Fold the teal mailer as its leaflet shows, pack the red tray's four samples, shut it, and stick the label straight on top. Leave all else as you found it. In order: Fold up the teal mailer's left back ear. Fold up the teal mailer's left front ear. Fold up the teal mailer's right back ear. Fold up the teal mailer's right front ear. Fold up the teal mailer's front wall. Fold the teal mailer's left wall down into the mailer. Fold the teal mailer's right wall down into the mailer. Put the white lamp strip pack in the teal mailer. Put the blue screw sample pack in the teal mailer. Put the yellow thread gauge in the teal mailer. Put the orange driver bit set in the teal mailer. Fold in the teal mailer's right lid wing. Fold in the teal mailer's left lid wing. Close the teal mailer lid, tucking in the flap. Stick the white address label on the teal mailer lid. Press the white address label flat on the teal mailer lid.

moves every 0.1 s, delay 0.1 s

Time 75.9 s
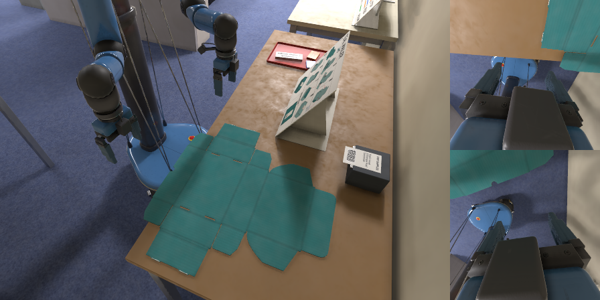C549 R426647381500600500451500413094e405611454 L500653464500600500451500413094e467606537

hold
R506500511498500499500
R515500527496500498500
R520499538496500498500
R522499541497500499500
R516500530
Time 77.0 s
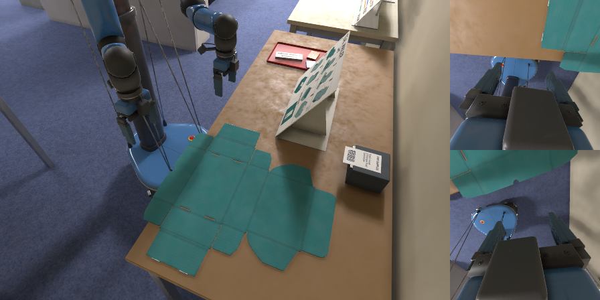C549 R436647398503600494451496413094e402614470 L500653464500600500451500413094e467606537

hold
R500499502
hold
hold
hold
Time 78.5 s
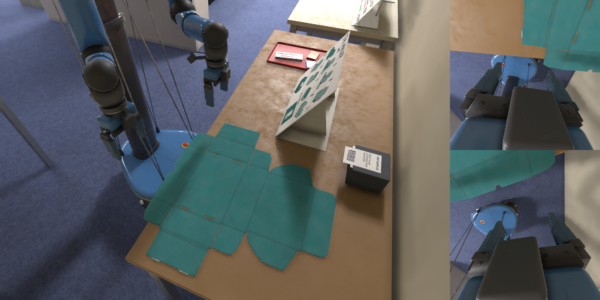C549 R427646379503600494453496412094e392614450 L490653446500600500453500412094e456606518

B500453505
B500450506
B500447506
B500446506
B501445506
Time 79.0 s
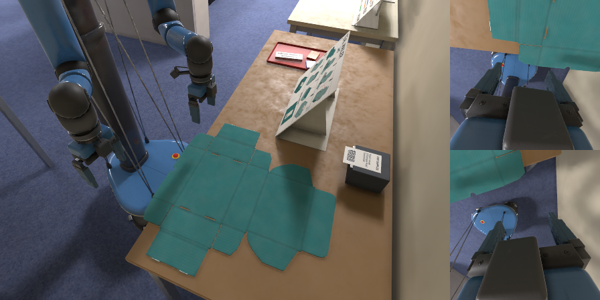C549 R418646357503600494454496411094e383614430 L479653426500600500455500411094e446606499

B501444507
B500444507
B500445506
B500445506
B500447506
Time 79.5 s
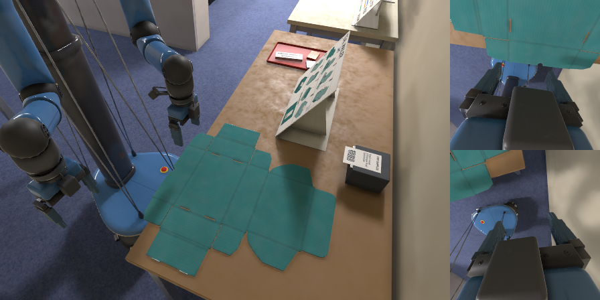C549 R408646330503600495457496410094e371614403 L467653400500600500457500410094e432606473

B500449506
B500452505
B500455505
B500458505
B500462505
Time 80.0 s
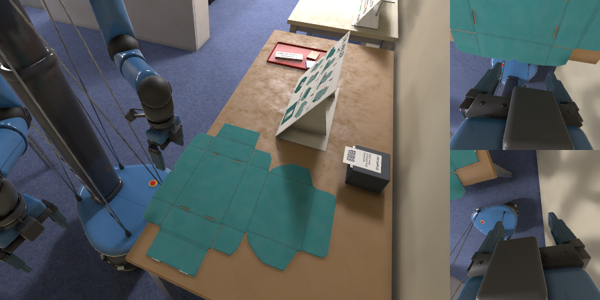C549 R398646305503600495459497409094e359614374 L456653376500600500459500409094e418606445

B500467504
B500472503
B500476503
B500481502
B500487501
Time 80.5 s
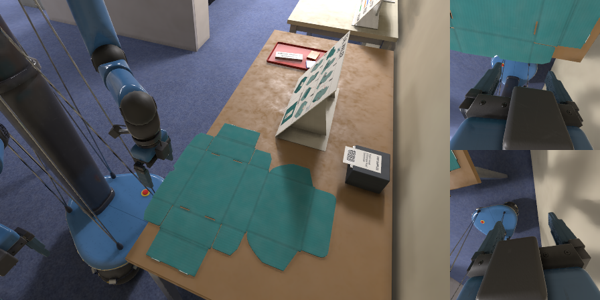C549 R394646292503600495460497408094e354614362 L451653364500600500460500408094e412606434

B500493501
hold
hold
hold
hold
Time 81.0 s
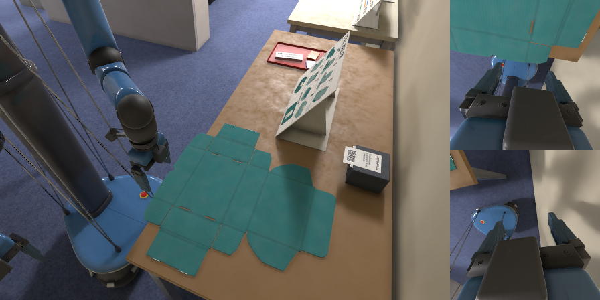C549 R394646290503600495460496408094e353614358 L451653363500600500460500408094e411606431

hold
hold
hold
hold
hold
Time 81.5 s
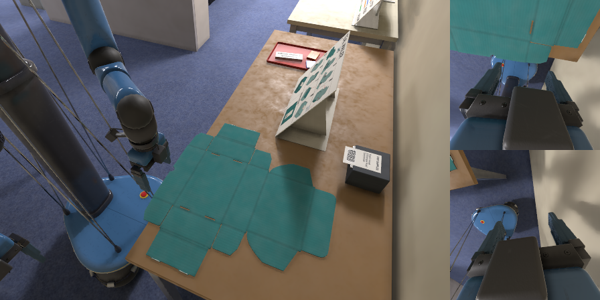C549 R393646290503600495460496408094e353614358 L450653362500600500460500408094e411606431

R500501501 L500501501
R500506500e500507500 L500506500e500507500
R500514500e500515500 L500514500e500515500
R500521500e500520500 L500521500e500520500
R500523500e500521501 L500523500e500521500
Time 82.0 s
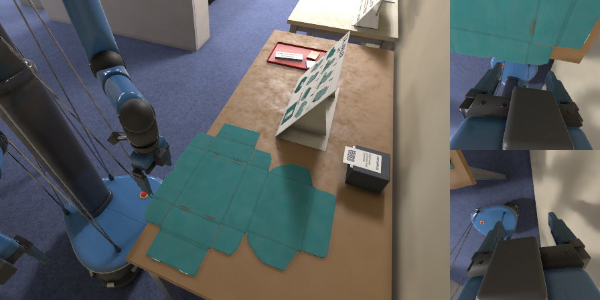C549 R393652290503600495460496408094e353619358 L451659362500600500460500408094e411611431

R500522500e500521500 L500522500e500521500
R500517500e501521499 L500517500e500520499
R500508500e501513499 L500508500e500513499
hold
hold
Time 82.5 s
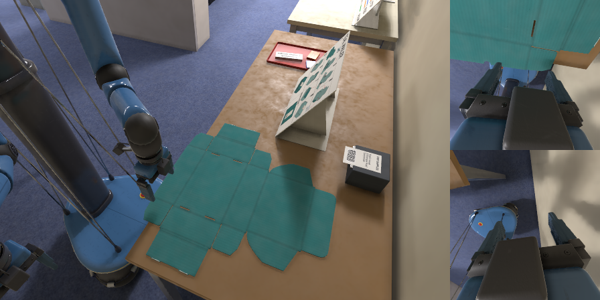C549 R394660290503600495460496408094e353628358 L451666362500600500460500408094e411620431

hold
hold
R526505507500500498460 L523504516499500498460
R553510515499500497460 L546507533498500496460
R564512518499500497460 L554508540498500496460
R564512519499500496500 L555507539498500496500
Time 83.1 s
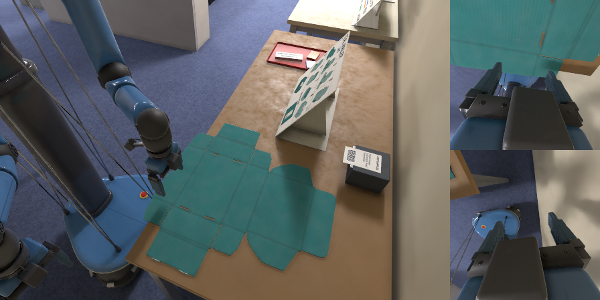C549 R408663294506600494460497408094e357627356 L463668371503600498460500408094e414621437

R564511518499499495460 L554507538499499495460
R563511517500499495460 L553506538499499495460
R562511517500500496460 L553506538499500495460
R563511517499500496460 L553507538498500495460
R564511518499499495465 L554507538498500495471
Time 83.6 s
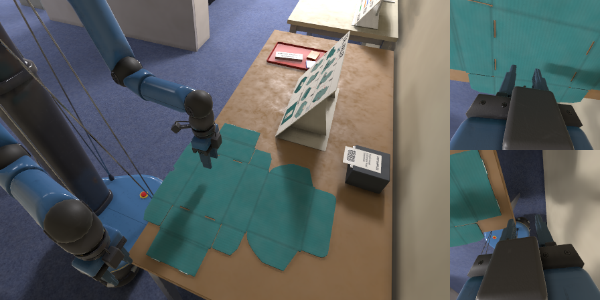C549 R439668303512599493460498408035e368625352 L490672390510599495461500408029e421620442

R564510518499499495500 L554507539498500495500
R563510518499500495500 L554506538499500495500
R562511517500500496500 L553506537499499495500
R559512515500500496500 L551508534498499495500
R553513512499500496500 L546510528498500496500
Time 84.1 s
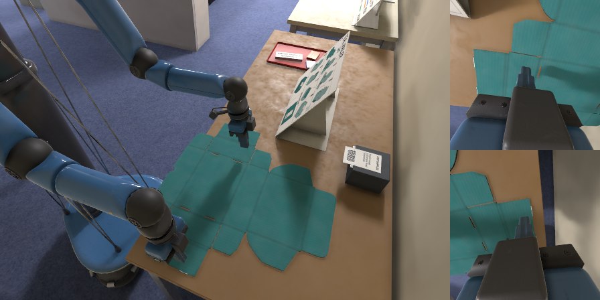C549 R474675312519598491461499408000e389617348 L520676411518598492461500408000e435615446

R537517505 L533514515
R520518498 L519517502
R508515496 L507515497
R501510498 L501509497
R499507499 L499506499
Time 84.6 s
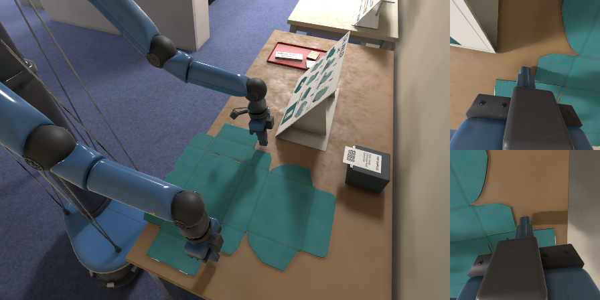C549 R492684315521597491461500408000e406605345 L535684419521597490461499408000e449606447

R499506500 L500505500500500499500
R500504500 L500505500
R500505500 L500505500
hold
hold
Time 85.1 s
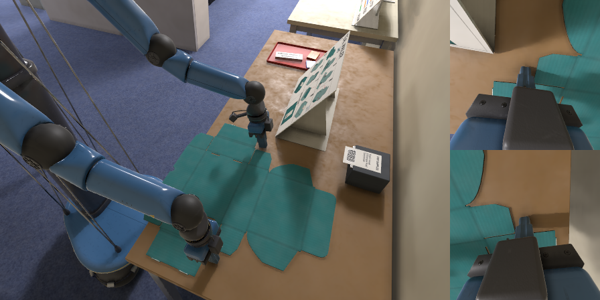C549 R492686314523597490461500408000e407604345 L535686418523597490461500408000e449605446

R497504504 L496504501
R494502507500499500500 L491502503
R491502509 L487502504
R487502509 L485502505
R480502512 L479501505
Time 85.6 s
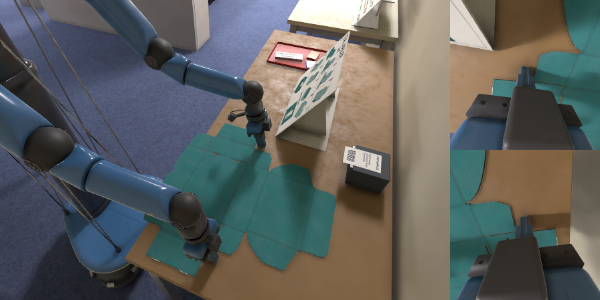C549 R491686316523597490462499408000e403608347 L533686419523597490461500408000e445609447

R474502514501501501500 L474501504
R471501510 L471502499500501501500
R470502502501501501500 L470502494
R469502493 L469502488
R468501487 L469502484
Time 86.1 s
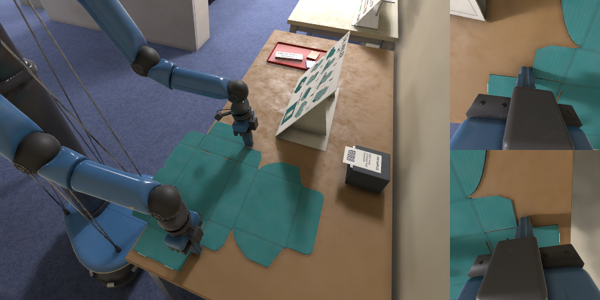C549 R476686320523597491461500408000e387619351 L519686419523597490460500408000e429619451

R467501485 L467502483
R470502486 L469502485
R479502492 L477502491
R488501498 L488502497
R495501501
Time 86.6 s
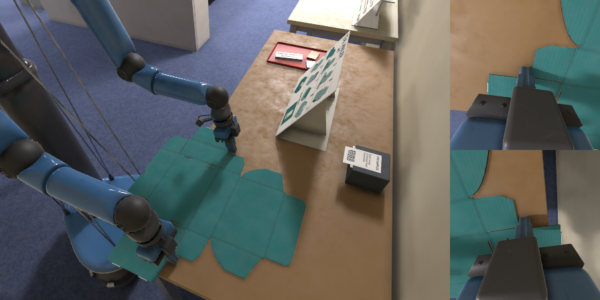C549 R462686314523597491460501408000e376623353 L505686412523597490460500408000e419623451

hold
hold
R501494499500501500500 L501494500
R501487503500501500540 L503488499500501501540
R501484526500500501540 L503489495500501503540
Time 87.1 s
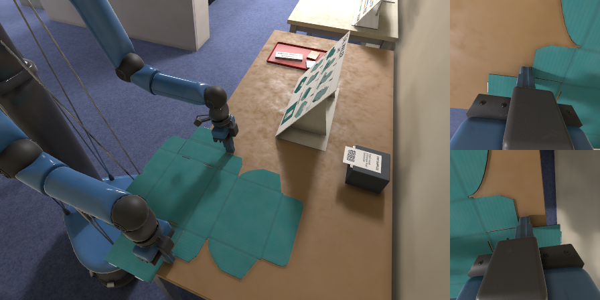C549 R462684314522597490460500409000e376623353 L505684412522597490460500408000e420623451

R499486553501500503540 L501494491500500506540
R498489565501500503540 L500497488500500507540
R500492567501500503540 L500497488500501507540
R504498567502500503540 L500498488501501508540
R507505564502500502540 L500499487501500508532
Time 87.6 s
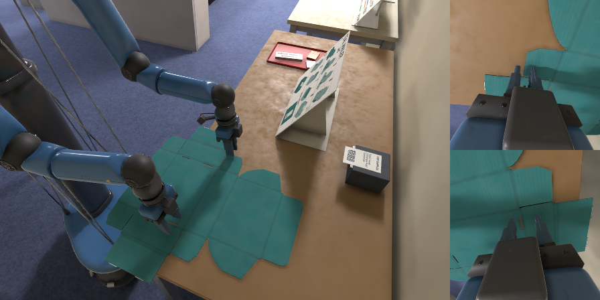C549 R461678341518598491460499408048e372625360 L505682407512599490459496409028e426620447

R508511554501500501532 L500502487500500507500
R507513540 L499506488500500506500
R504511522501500500500 L499508492
R501509508 L500508497500500501500
R500507502 L500507500
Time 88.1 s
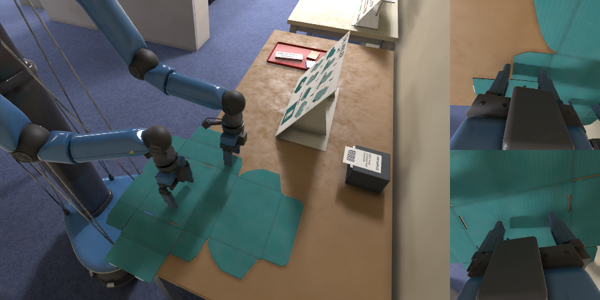C549 R465683365516598492459499409094e375624366 L505684401500600491460492409060e434614442

R500507500 L500504500
R500508500 L500502500
R500510500
R500511499 L499501496
L498501491
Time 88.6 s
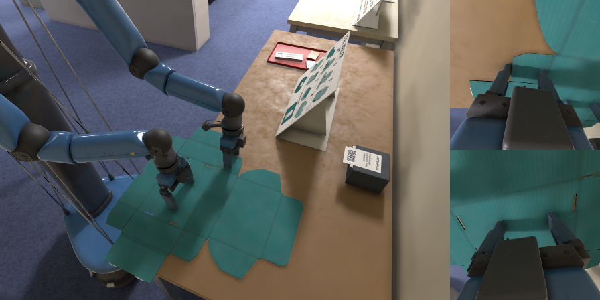C549 R465685366516598493459500409094e376624366 L505686401500600491460492409060e435614442

L499501492
R500511500 L499500493
L499498494
L499496494
L499495493
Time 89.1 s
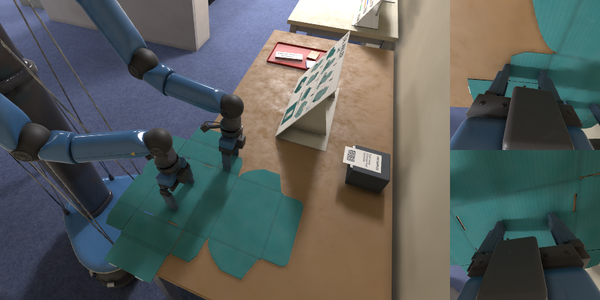C549 R465685366516598493459500409094e376624366 L504685400501600492460493409061e434614441

L499494493
L498494493
L498493493
L497490491494501502500
L496486489489501502500
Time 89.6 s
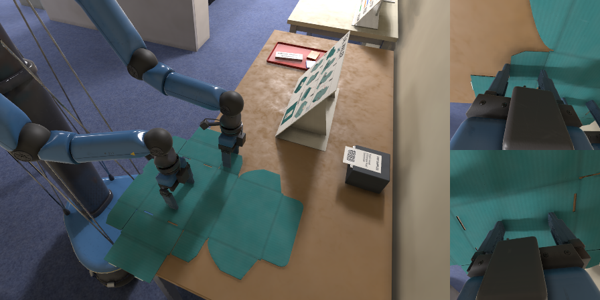C549 R465685366516598493459500409094e376624366 L504681399501600493460494409061e434614441

L495485487486501502500
L494485485484501502500
L493487483483501503500
L494489484484501503500
L494490482482502501500
